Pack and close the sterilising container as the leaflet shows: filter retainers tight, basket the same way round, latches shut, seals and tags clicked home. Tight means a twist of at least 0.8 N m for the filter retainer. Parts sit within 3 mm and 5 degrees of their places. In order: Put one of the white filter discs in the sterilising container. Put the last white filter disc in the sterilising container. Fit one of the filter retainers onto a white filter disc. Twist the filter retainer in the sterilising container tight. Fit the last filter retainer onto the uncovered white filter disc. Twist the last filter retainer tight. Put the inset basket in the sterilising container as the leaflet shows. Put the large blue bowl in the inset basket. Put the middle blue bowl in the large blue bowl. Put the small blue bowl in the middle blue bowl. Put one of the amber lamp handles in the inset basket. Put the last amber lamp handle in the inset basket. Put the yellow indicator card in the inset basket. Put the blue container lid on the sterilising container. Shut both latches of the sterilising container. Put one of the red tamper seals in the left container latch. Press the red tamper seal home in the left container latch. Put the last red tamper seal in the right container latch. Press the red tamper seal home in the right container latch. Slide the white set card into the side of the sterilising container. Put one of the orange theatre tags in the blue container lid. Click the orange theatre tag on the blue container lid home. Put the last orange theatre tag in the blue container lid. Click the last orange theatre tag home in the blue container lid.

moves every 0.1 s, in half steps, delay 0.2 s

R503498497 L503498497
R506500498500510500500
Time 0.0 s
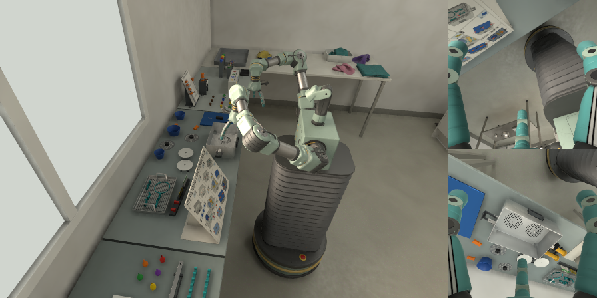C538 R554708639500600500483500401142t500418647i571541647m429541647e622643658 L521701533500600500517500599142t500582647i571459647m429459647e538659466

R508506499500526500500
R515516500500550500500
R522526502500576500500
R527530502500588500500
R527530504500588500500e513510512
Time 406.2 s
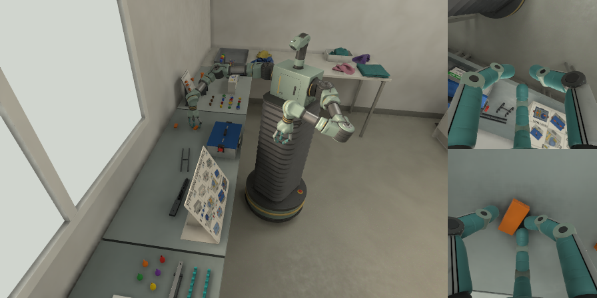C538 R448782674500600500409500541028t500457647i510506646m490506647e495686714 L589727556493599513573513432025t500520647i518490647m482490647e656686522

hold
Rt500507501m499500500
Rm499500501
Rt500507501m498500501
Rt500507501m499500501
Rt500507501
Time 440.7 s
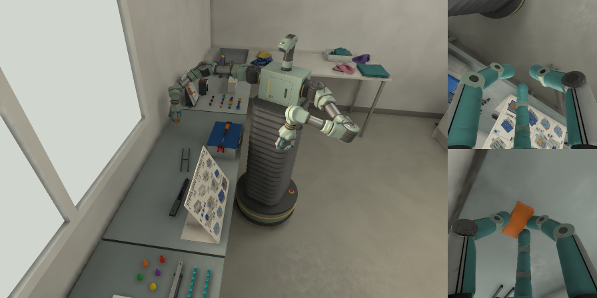C538 R416770678500600500600500497020t500473647i511508648m490509647e472680708 L589727540491599511585513449025t500520647i518490647m482490647e661686521

R501492501
hold
hold
R519492480
R536486454500502500500
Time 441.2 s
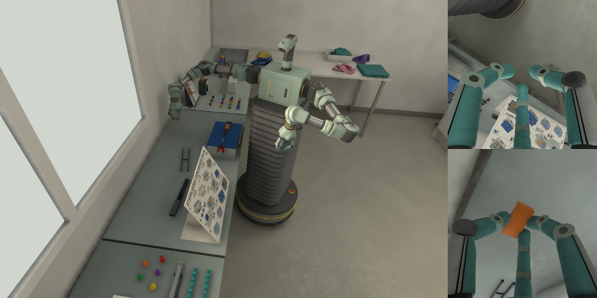C538 R416767678500600500600500497020t500473647i511508648m490509647e472679710 L588727540491599511585513449025t500520647i518490647m482490647e661686521

R560480421500504500500
R576474398
R587472384500506500500
R591470380
R592470380497506500500
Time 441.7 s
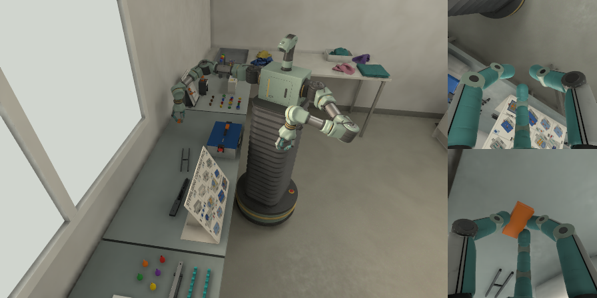C538 R426764664500600500600500495020t500473647i511508648m490509647e473678710 L589727540491599511585513449025t500520647i518490647m482490647e661686521

R594470383499506499500e478492451 Le496500499
R597472385499506499500
R602470390500506500500
R609470396500506500500
R614470402500506500500
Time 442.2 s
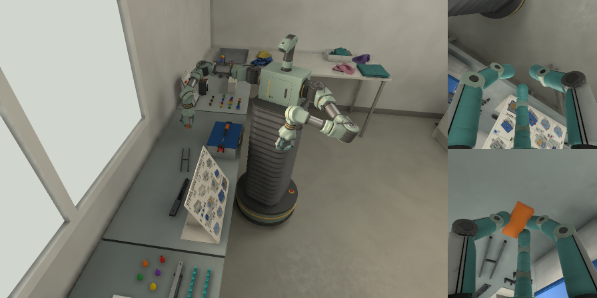C538 R446759638500600500600500491020t500473647i511508648m490509647e469677703 L589727540491599511585513449025t500520647i518490647m482490647e661686521

R622470409500506500500
R627472417499506499500e480490417
R632472424499506499500e486490411
R635472430499506499500
R636472431500506500500
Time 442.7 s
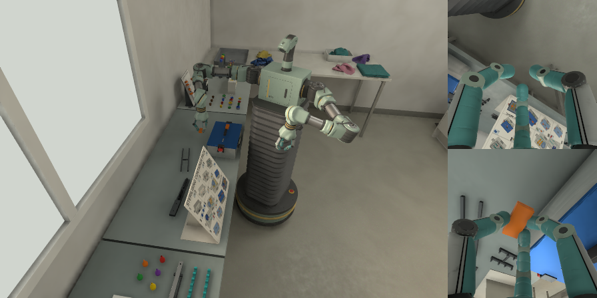C538 R471753618500600500599500486020t500473647i511508648m490509647e465676688 L589727540491599511585513449025t500520647i518490647m482490647e661686521

R636472434500506500500
R631474437
R622474443499504499500
R597478455499504499500
R570484468
